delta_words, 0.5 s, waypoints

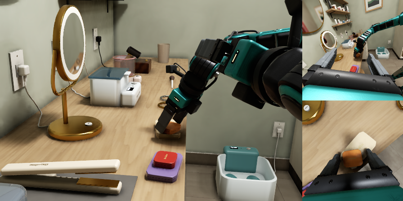R 60 342 877, -38 87 30, 61 -1 79, 80. L 129 93 506, -18 7 98, 90 42 14, 94. Camera 380, 1 30 95, 100 -2 0

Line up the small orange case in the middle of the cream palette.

R left 1 down 1 tipaway 0 close 25
